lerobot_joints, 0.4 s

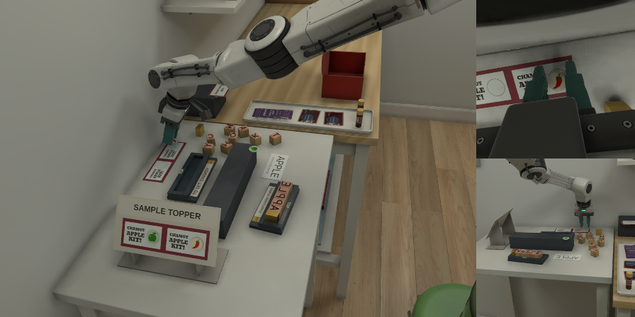R joints -5 60 76 30 -53 -53 -30, 991 -170 34, 34 -1 -94, -2 -100 0, 25. Torso joints 558. Base. Camera 535 766 700, 21 -77 -60, -97 -22 -6
{"j1.pos": -4.7, "j2.pos": 60.0, "j3.pos": 76.2, "j4.pos": 29.8, "j5.pos": -52.7, "j6.pos": -52.7, "j7.pos": -29.6, "grip.pos": 27, "t1.pos": 557.9, "forward.pos": 0.0, "left.pos": 0.0, "turn_left.pos": 0.0}

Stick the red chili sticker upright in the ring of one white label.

{"j1.pos": -2.5, "j2.pos": 59.1, "j3.pos": 74.6, "j4.pos": 25.1, "j5.pos": -53.1, "j6.pos": -50.1, "j7.pos": -27.3, "grip.pos": 22, "t1.pos": 557.9, "forward.pos": 0.1, "left.pos": 0.0, "turn_left.pos": 0.0}
